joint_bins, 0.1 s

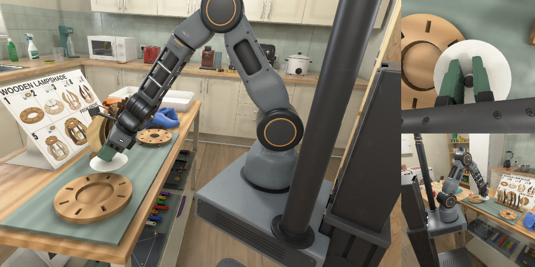R joints -24 27 120 97 15 63, 490 243 97, 40 46 -79, 75 -66 0, 15. Torso joints 541. Base. Camera -100 600 466, 51 -76 -41, -81 -58 6

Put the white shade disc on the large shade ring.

118 129 128 136 126 123 0 128 128 128 128
